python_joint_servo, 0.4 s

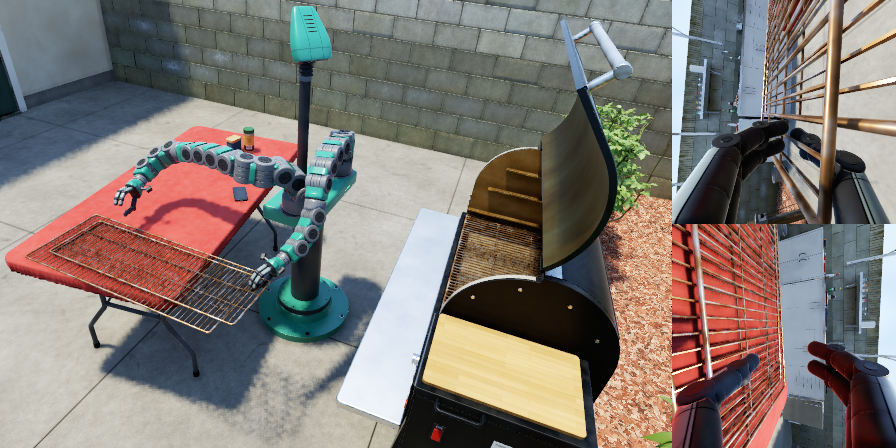R joints 129 27 30 5 58 34 -109, -595 -625 874, 21 -92 -33, 0 -34 94, 52, tips 0 -36 146, 12 34 146, -12 34 147. L joints -59 25 -15 18 -31 -15 30, 99 -684 772, -30 -90 -30, 0 32 -95, 2, tips 0 15 147, 12 -3 142, -12 -6 144. Camera 838 -1793 1974, -29 77 -56, 91 40 8
right.servo_j([2.249, 0.479, 0.527, 0.089, 1.020, 0.597, -1.894])
right.gripper.move(0.052)
right.move_thumb(0.000, -0.036, 0.146)
right.move_index(0.012, 0.034, 0.146)
right.move_middle(-0.012, 0.034, 0.147)
left.servo_j([-1.033, 0.428, -0.266, 0.311, -0.533, -0.266, 0.531])
left.gripper.move(0.002)
left.move_thumb(0.000, 0.015, 0.147)
left.move_index(0.012, -0.003, 0.142)
left.move_middle(-0.012, -0.006, 0.144)

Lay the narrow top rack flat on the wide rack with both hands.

right.servo_j([2.254, 0.478, 0.525, 0.091, 1.024, 0.598, -1.902])
right.move_thumb(0.000, -0.035, 0.146)
left.servo_j([-1.027, 0.430, -0.268, 0.308, -0.554, -0.263, 0.552])
left.gripper.move(0.000)
left.move_thumb(0.000, -0.019, 0.126)
left.move_index(0.012, 0.009, 0.136)
left.move_middle(-0.012, 0.010, 0.137)
